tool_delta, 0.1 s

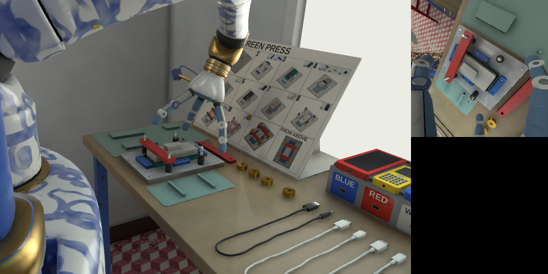R -23 292 809, -36 91 -23, 75 43 51, 142, tips 0 -92 141, 80 47 141, -80 46 142. Base. Camera 359, 2 35 94, 100 -6 0

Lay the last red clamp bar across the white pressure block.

R499540492500500500499t500499501i500500500m500500500
